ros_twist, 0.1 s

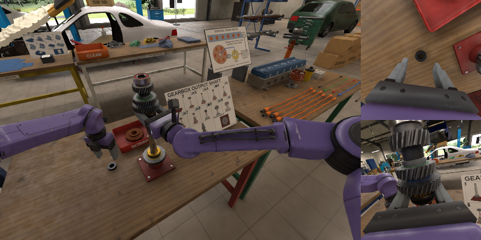R 578 143 315, 72 69 3, 69 -72 0, 57. L 551 341 86, 0 -1 -100, -11 -99 1, 65. Base. Camera 140 5 618, 78 3 -62, 4 -100 0

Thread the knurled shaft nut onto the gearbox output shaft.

right_twist: {linear: {x: -0.002, y: 0.001, z: -0.027}, angular: {x: 0.00, y: 0.00, z: 0.00}}
right_gripper: {position: 0.043}
left_twist: {linear: {x: 0.000, y: 0.003, z: -0.092}, angular: {x: 0.00, y: -0.07, z: 0.00}}
left_gripper: {position: 0.061}
cmd_vel: {linear: {x: 0.000, y: 0.000}, angular: {z: 0.00}}
